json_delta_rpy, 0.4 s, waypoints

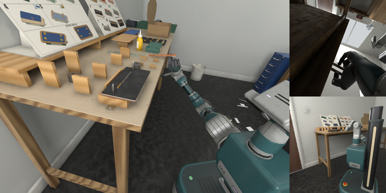R 210 -578 825, 34 -13 93, 38 93 -1, 14, tips 17 27 107, 18 66 108, 6 46 63, -10 43 56, -22 42 51. Base. Camera 533 197 1075, -20 -80 -57, -98 19 8

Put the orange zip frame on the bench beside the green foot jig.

{"arm": {"position": {"x": 0.5, "y": -0.3, "z": -2.4}, "rotation": {"roll": -0.3, "pitch": -0.9, "yaw": 0.0}, "grip": 0.00, "thumb": {"thumb_x": 0.1, "thumb_y": 4.3, "thumb_z": -1.5}, "index": {"index_x": 0.4, "index_y": -4.8, "index_z": -1.4}, "middle": {"middle_x": 0.0, "middle_y": 0.0, "middle_z": -0.1}, "ring": {"ring_x": -0.2, "ring_y": -0.6, "ring_z": -0.2}, "little": {"little_x": 0.3, "little_y": 0.0, "little_z": -0.1}}, "base": {"forward": 0.1, "left": 0.1, "turn_left": 0.0}}
